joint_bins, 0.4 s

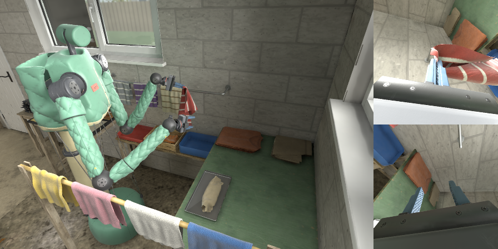R joints 18 27 -28 116 45 -45 -99, 769 -57 1155, 65 68 -33, 23 23 95, 60. L joints 11 -6 0 138 -3 -78 -95, 702 216 1303, 94 0 -34, -34 1 -94, 2. Torso joints 944. Base. Camera 828 -1395 1974, -6 85 -53, 100 4 -6

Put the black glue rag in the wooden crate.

131 130 124 126 137 131 121 139 128 128 128 128 128 128 128 9 127 128 128 128
